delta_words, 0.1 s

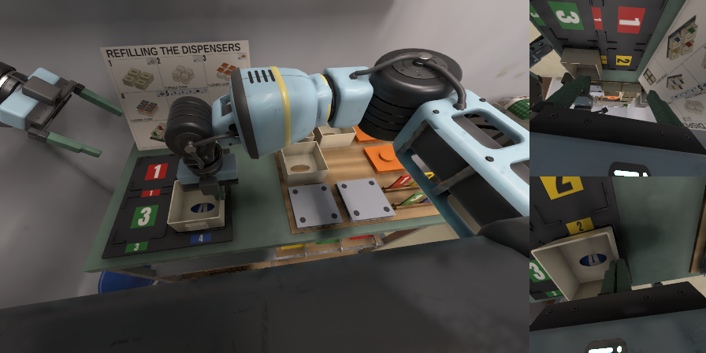R -113 387 216, -1 100 0, 99 1 13, 2. L -354 261 311, 64 76 9, -1 -11 99, 110. Base. Head -8 55. Camera 1303, 0 82 57, 100 0 0

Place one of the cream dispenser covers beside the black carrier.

R down 4 tipaway 0 open 14 L right 0 B500500500
